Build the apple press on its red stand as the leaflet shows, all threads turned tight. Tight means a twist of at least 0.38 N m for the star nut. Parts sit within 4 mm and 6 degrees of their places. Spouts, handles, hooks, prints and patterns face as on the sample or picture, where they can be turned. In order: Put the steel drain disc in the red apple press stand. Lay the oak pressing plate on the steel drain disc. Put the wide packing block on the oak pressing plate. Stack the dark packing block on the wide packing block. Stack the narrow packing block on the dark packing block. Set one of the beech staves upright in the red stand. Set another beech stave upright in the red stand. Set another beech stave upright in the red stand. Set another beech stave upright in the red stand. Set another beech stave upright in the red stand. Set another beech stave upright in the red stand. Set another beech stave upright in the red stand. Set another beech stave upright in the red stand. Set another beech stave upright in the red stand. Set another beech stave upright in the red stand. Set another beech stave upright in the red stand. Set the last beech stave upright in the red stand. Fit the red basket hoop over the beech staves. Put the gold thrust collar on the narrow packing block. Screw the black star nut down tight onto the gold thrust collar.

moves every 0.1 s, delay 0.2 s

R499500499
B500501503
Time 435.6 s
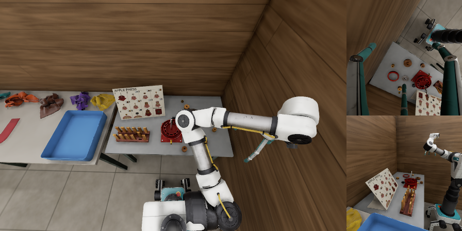C558 R599652305500600500400500496175t500404700i583548700m417548700e518621319

B500503510
B500505521
B501508531
B501511541
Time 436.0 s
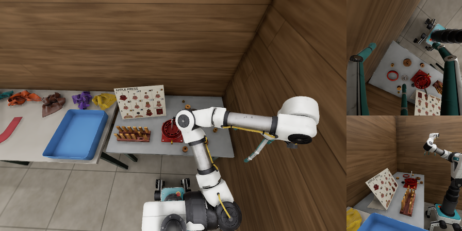C558 R599652305499600500400499496175t500404700i583548700m417548700e518621319

B501514550
B500516559
B500518566
B500519571
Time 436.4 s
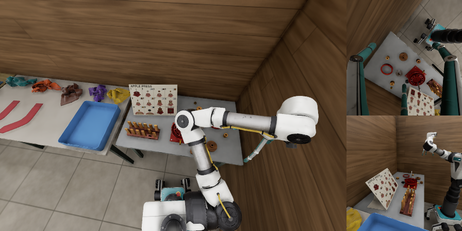C558 R598652305500600500400500496175t500404700i583548700m417548700e519621319

B501520576
B501521579
B500521581
B500522582
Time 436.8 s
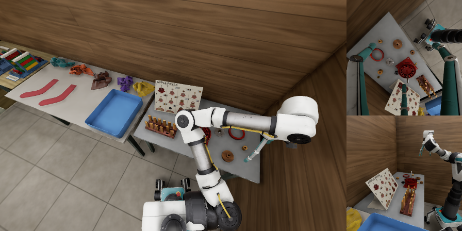C558 R598652305500600500400500496175t500404700i583548700m417548700e521621319

B500521581
B501521578
R499501498 B500520574
B500519569
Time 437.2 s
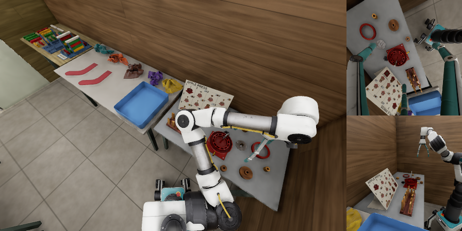C558 R599652305500600499400500496175t500404700i583548700m417548700e518621319

B500516562
B501514555
B501512546
B501510537
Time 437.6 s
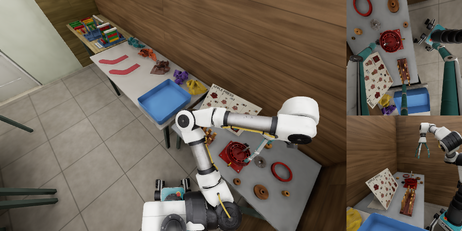C558 R600652304500600500400500496175t500404700i583548700m417548700e519621319

B500507527
B500504517
hold
hold
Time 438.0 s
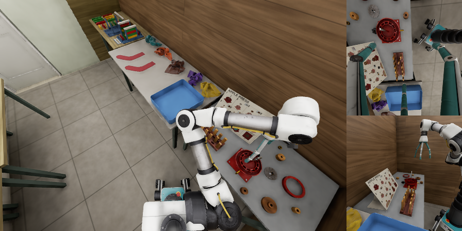C558 R600652304500600500400500496175t500404700i583548700m417548700e520621320

hold
hold
hold
R499501498
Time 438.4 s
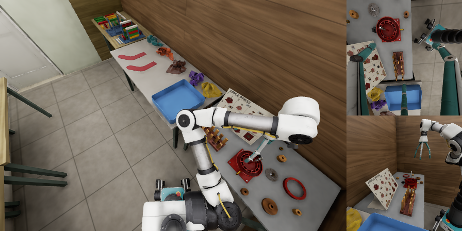C558 R600652304500600500400500496175t500404700i583548700m417548700e519621320

R507508496500496499500t500506500i495497500m505497500
R518516492500492499500t500512500i490494500m510494500
R531527488500487500500t500512500i490494500m510494500
R542535485500483501500t500511500i491495500m509495500
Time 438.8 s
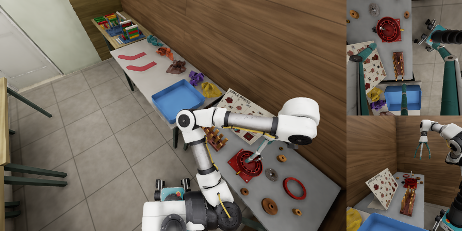C558 R602654304500600500400500492167t500410700i578545700m422545700e520621320

R549541483500481503500t500511500i490495500m510495500
R552544483500480504500t500511500i490495500m510495500
R552544483499479504500t500511500i491495500m509495500
R552544483498479505500t500511500i491494500m509494500
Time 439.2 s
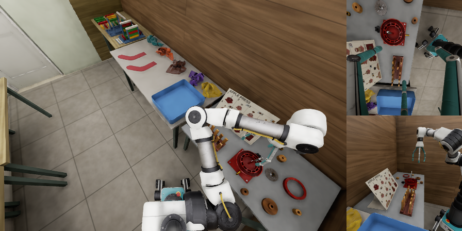C558 R617667299497600499404497472137t500425700i565538700m435538700e534620323

R551544483497479505500t500511500i491494500m509494500
R552544483497479505500t500511500i490494500m510494500
R551545484497479504500t500511500i490494500m510494500
R551545484497480504500t500511500i490494500m510494500
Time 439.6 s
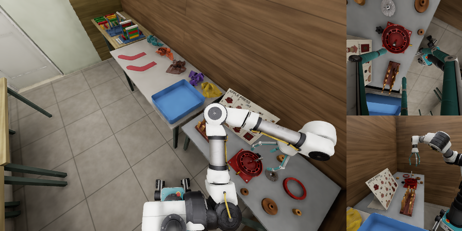C558 R634682294490599494414489450110t500439700i554531700m446531700e553620325

R550546485497480504500t500511500i490494500m510494500
R550546486496480504500t500512500i490494500m510494500
R549547487496480503500t500512500i490494500m510494500
R548548488496480503500t500512500i489494500m511494500
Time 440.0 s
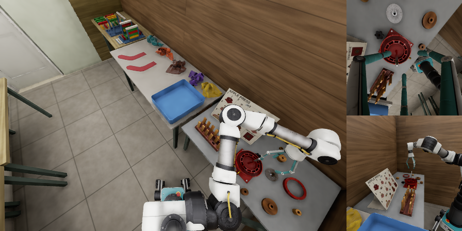C558 R651697288486598488429482432081t500454700i541523700m459524700e572625324

R547549489496480502500t500512500i489494500m511494500
R546550489496480502500t500513500i489494500m511494500
R546550489497481501500t500512500i489494500m511494500
R545551490498482500500t500506500i495497500m505497500
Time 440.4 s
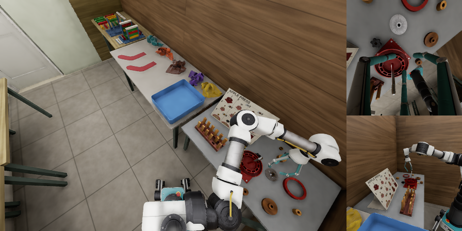C558 R667713284486597479448475418050t500470700i528516700m472516700e587633322

R543552490499485499500t500503500i495497500m505497500
R539552490500488499500t500507498i491495498m508495498
R529547492t500501500i498499500m502499500
R519539494501496499500t500499500
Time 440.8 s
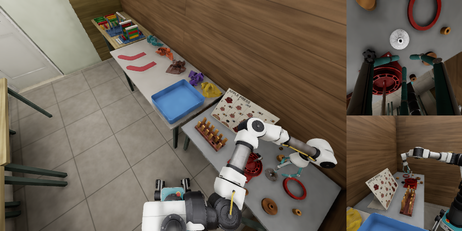C558 R681728282489596475463473411035t500477700i521512700m479512700e597640318

R508528497
R502518498
hold
R499504499
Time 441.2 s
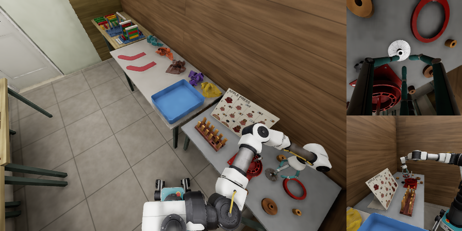C558 R687742280491596475467473409033t500477699i520511700m480511700e605648314

hold
hold
hold
hold
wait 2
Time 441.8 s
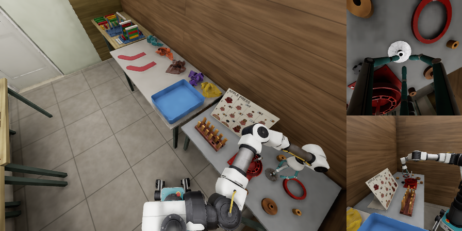C558 R687743280491596475467473409033t500477699i520511700m480511700e605648314

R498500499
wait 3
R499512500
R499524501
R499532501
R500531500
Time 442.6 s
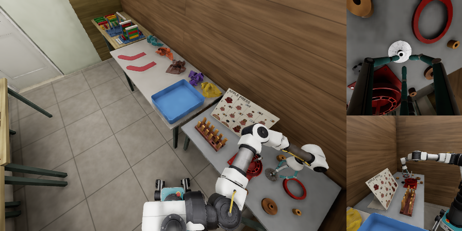C558 R687746280491596475467473409033t500477699i520511700m480511700e605650314

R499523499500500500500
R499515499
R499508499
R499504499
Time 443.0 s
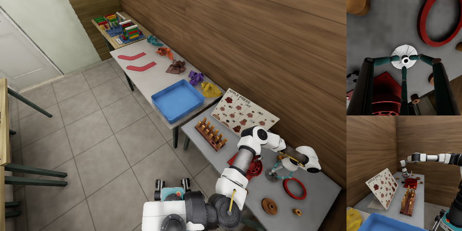C558 R687754281491596475467473409033t500477699i520511700m480511700e606654314

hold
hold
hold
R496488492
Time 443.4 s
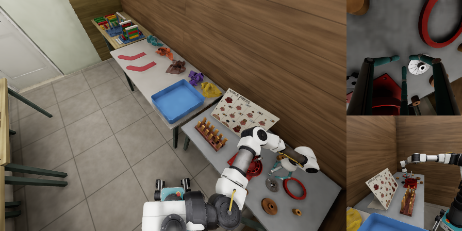C558 R687755281491596475467473409033t500477699i520511700m480511700e607655313

R494477484
R491466472
R488464464
R489472465
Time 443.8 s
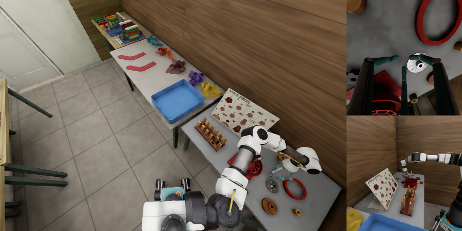C558 R686751278491596475467473409033t500477699i520511700m480511700e606653314

R491483473
R494497484
R497505492
hold
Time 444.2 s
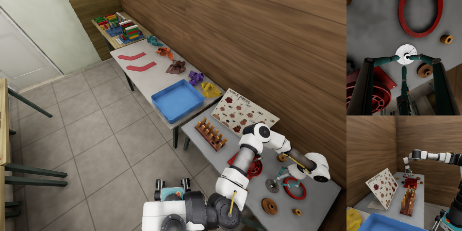C558 R683742267491596475467474409033t500477699i520511700m480511700e605646314

hold
hold
hold
R497509491e505509497
R495517485
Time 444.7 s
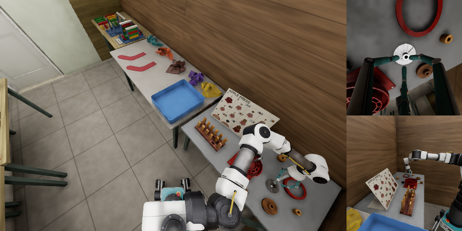C558 R683744266491596475467473409033t500477699i520511700m480511700e605646314

R495525484
R496527488
R498525494
R498521498
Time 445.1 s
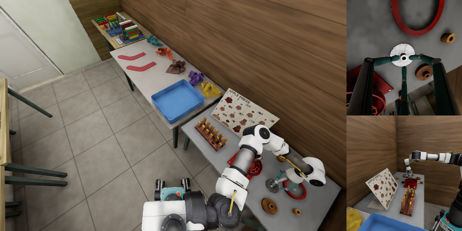C558 R682749263491596475467473409033t500477699i520511700m480511700e606649314

R499514499
hold
hold
hold
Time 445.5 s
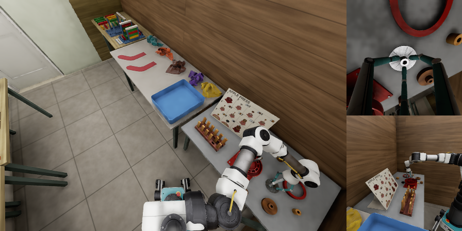C558 R682756262491596475467473409032t500478699i520511700m480511700e608652313

Rt500503501i495497500m505497500
hold
Rt500503501i495497500m505497500
Rt500504500i499500499m500500499
Rt500504500i499500499
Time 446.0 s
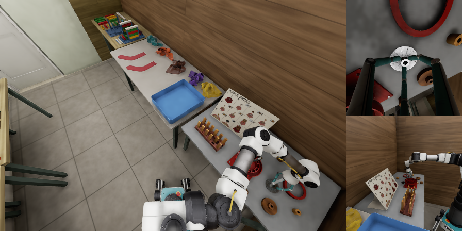C558 R683756262491596475467473409026t500482699i517510700m482510700e608652313

Rt500505500m500500499
Rt500501500i496497499m504497499
Rt500506498i488492496m513492496
Rt500511495i480488492m521488492
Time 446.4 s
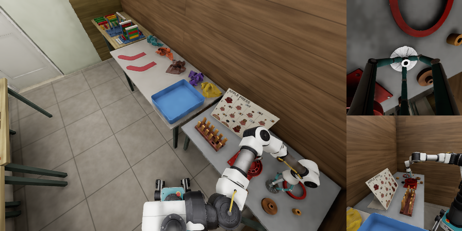C558 R683756262491596475467473409024t500486699i517510700m482511700e608652313

Rt500514494i478489491m523487491
R499496499i478491492m523488491
R499489499
R499479499t500511496
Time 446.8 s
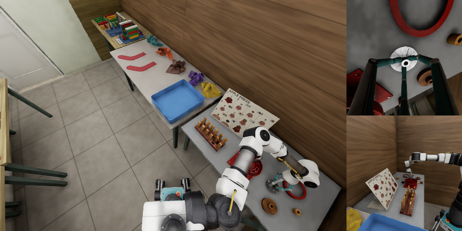C558 R682756262491596475467473409019t500488698i516507699m483509699e608653313

R498471499i477492491m524492491
R498469499499500500500
R498474499t500508498i476492491m525494491
R499482500
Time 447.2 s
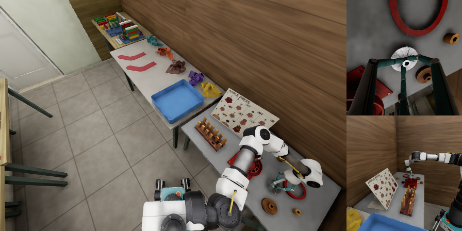C558 R682750262491596475467473409017t500491697i516507699m483507699e606649313

hold
R499496499i477494492m524495492
hold
R499499499
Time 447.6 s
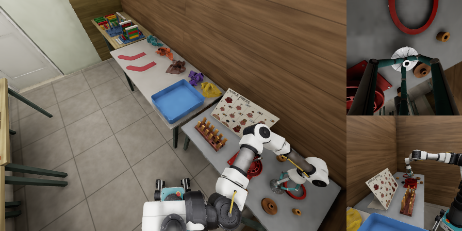C558 R682744262491596474467472410017t500491697i516507699m483508699e605647314

Rt500506498i476494492m524494492
R498498500t500505498i475495491
R494489504m525494491
R487478510m525495491
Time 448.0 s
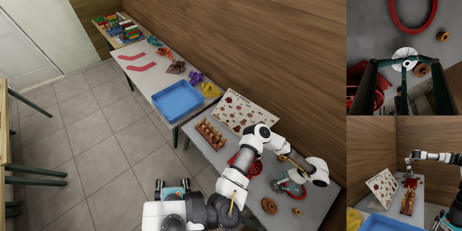C558 R682744262491596474467472410017t500492697i516508699m484509699e605647314

R479464517t500504499
R473453522i475495491
R469446526e466478516
R468443527t500504499
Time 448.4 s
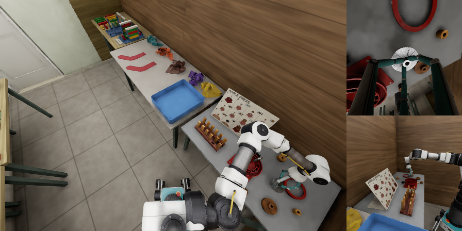C558 R678736266491596474467473410017t500492697i516508699m483509699e598641318

R467442528m526495491
R467442528t500503499i474496491
R467443528
R466444529m526496491
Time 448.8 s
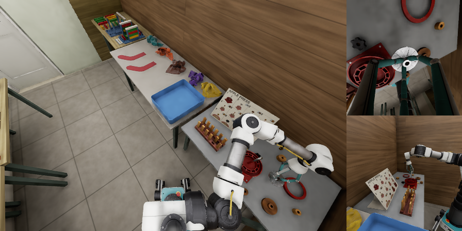C558 R669720274491596474467473409017t500492697i516508699m483509699e587635322

R465448530t500502499
R463453532
R460464535
R459477536
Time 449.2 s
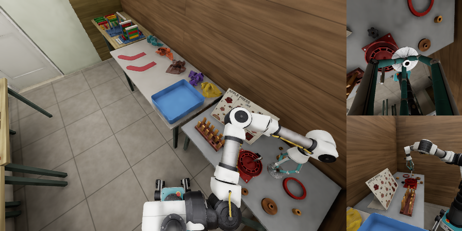C558 R657699285491596474467473409017t500491697i516508699m484509699e570625325

R464491531
R472500523
R484507513
R492509506
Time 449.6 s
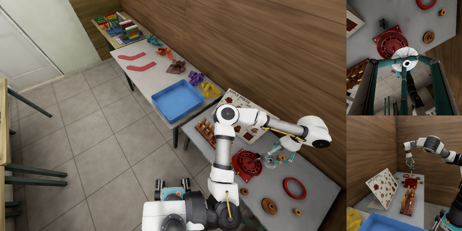C558 R644691297491596474467472410017t500491697i516508699m484509699e557624326

R498508501
R499504499
hold
Rt500502500
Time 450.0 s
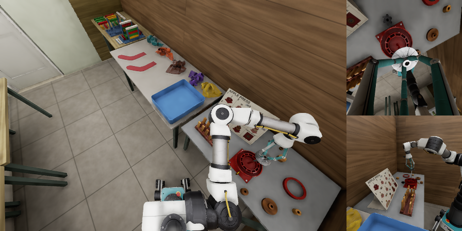C558 R642694299491596474467472410017t500491697i516508699m484509699e555626327

hold
hold
R499500499
R499502499
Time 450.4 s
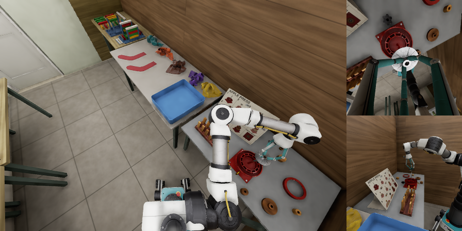C558 R642694299491596474467472410017t500491698i516508699m484509699e555625327

R500504500
R500506500
R499507499
R499507499
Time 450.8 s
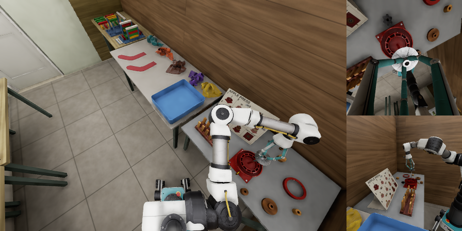C558 R642695299491596474467472410017t500491698i516508699m484509699e556626327

R499507499
R499506499
hold
hold
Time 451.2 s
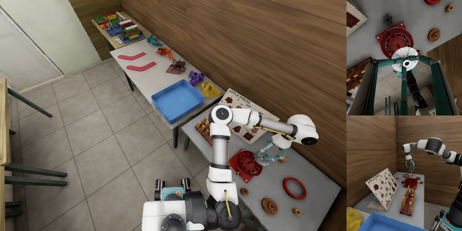C558 R642697299491596474467472410017t500491698i516508699m484509699e556627328

hold
hold
hold
R498511499
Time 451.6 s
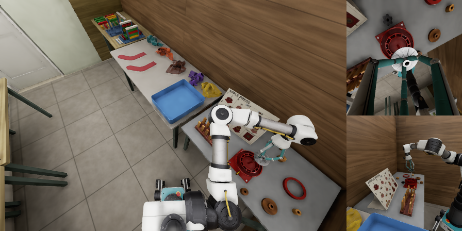C558 R642698299491596474467472410017t500491698i516508699m484509699e556627328

R498522499
R498532499
R499537499m526495491
R499539498t500502499
R498540498
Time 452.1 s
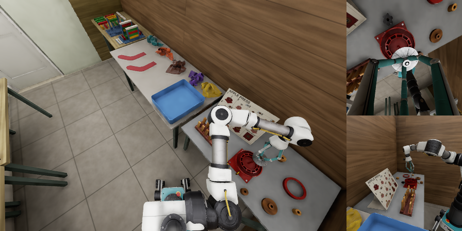C558 R642705299491596474467472410018t500491698i516508699m484509699e556632329

R498540498
R498539499
R499539499
R499539499
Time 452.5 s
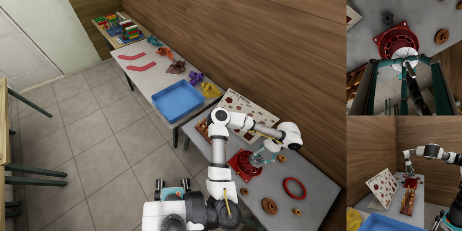C558 R642719299491596474467472410018t500490698i516507699m484509699e556639330

R499538499
R499536499t500502500
R498530499
R498523499
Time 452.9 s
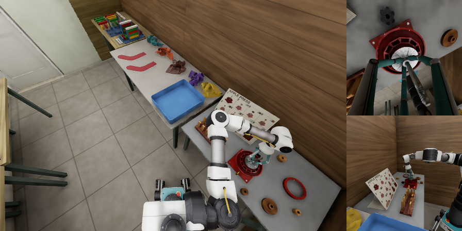C558 R642730299491596474467472410018t500491698i516508699m484509699e557644331

R499515499
R499509499
R499505499
hold
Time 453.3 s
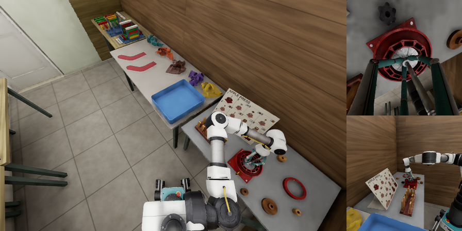C558 R642739299491596474467472410018t500490698i516508699m484509699e558649331

hold
R499501499501500500500t500501499i481495493m519495493
R499500499t500501500i493499498m507499498
R499499499t500499500i501500500m499500500
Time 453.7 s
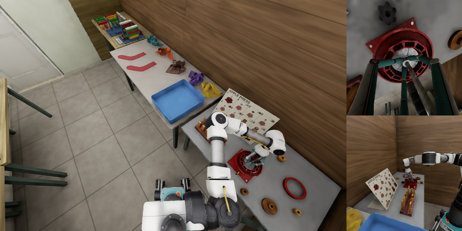C558 R642740300491596474467473410018t500491698i516508699m484509699e558649331

R499497499t500498500i501501500m499501500
R499488499t500498500i501501500m499501500
R499476498t500497500i501502500m498502500e499493500
R499459498t500493501i504503500m496503500e498484499
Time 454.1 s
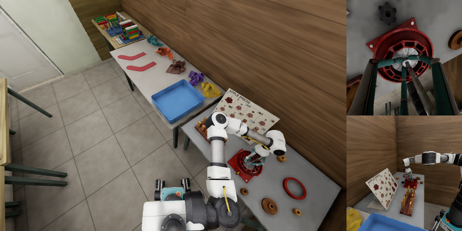C558 R642739299491596475467473409021t500489698i518508699m482509699e559649331

R498446498t500491501i503503500m497502500e499473497
R499436499501501500500t500492501i501501500m499501500e500465495
R499432498501501499500i499500500m502499500
R499432498503501499500t500497500
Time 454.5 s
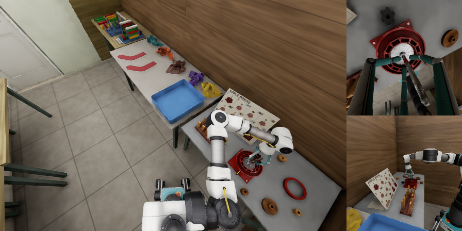C558 R642723299491596475467474409033t500480699i521511699m478512699e557640330

R499436496504501499500i499500500
R502447491505501498500t500499500
R507462483505501498500
R511480472506500498500
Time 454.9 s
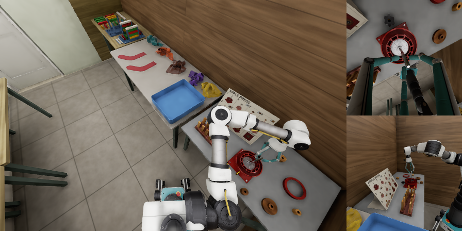C558 R642703299492597479466477409033t500477699i520511699m480511699e556631329

R514496461506500498500
R516511451506500498500
R516523444506500497500
R516531441506500497500
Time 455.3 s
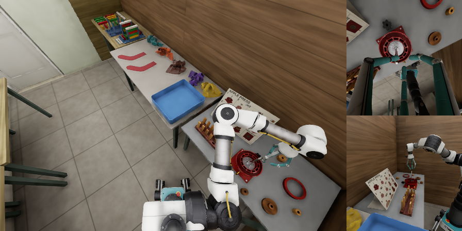C558 R646697291494599486465485408033t500477699i520511699m480511699e560622326

R515534440506500497500
R515536441505499497500
R514537441505499497500
R514538442505499498500
